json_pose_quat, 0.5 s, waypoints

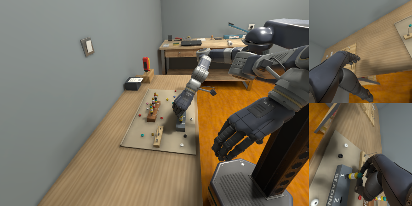R 477 -157 893, 26 -22 -94, 65 76 0, 4, tips 17 33 107, 18 60 108, 7 44 69, -10 41 62, -22 39 56. L 442 230 1088, 0 0 -100, -100 0 0, 96, tips 15 12 123, 21 -106 124, 4 -106 125, -13 -107 122, -28 -104 102. Base. Camera 669 457 1402, -9 -83 -55, -98 15 -8
{"right": {"position": [0.477, -0.157, 0.893], "rotation": [0.162, 0.342, 0.924, -0.059], "gripper": 0.004, "thumb": [0.017, 0.033, 0.107], "index": [0.018, 0.060, 0.108], "middle": [0.007, 0.044, 0.069], "ring": [-0.010, 0.041, 0.062], "little": [-0.022, 0.039, 0.056]}, "left": {"position": [0.442, 0.230, 1.088], "rotation": [0.000, -0.707, 0.707, 0.001], "gripper": 0.096, "thumb": [0.015, 0.012, 0.123], "index": [0.021, -0.106, 0.124], "middle": [0.004, -0.106, 0.125], "ring": [-0.013, -0.107, 0.122], "little": [-0.028, -0.104, 0.102]}, "base": [0.000, 0.000, 0.000]}

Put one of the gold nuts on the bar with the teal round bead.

{"right": {"gripper": 0.011, "thumb": [0.017, 0.028, 0.106], "index": [0.017, 0.066, 0.108], "middle": [0.007, 0.044, 0.072], "ring": [-0.010, 0.041, 0.064], "little": [-0.022, 0.039, 0.058]}, "left": {"rotation": [-0.001, -0.707, 0.707, 0.002]}}
